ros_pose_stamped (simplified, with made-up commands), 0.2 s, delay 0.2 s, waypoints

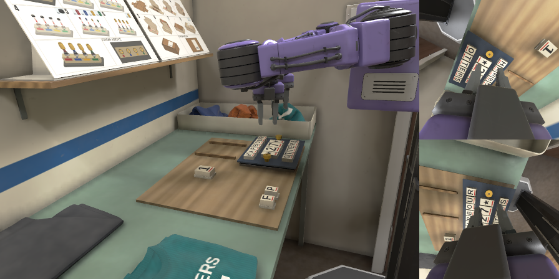R 374 -176 182, 0 0 -100, -91 -41 0, 36. L 364 35 181, 0 0 -100, 92 38 0, 36. Base. Camera 118 952 452, 43 -84 -33, -90 -44 -5
right_pose: {position: {x: 0.3739, y: -0.1764, z: 0.1819}, orientation: {x: 0.839, y: -0.544, z: -0.001, w: 0.001}}
right_gripper: {position: 0.0359}
left_pose: {position: {x: 0.3640, y: 0.0354, z: 0.1809}, orientation: {x: -0.555, y: -0.832, z: 0.001, w: 0.002}}
left_gripper: {position: 0.0357}
base: {forward: 0.0000, left: 0.0000, turn_left: 0.000}

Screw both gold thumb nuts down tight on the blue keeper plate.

finished: true
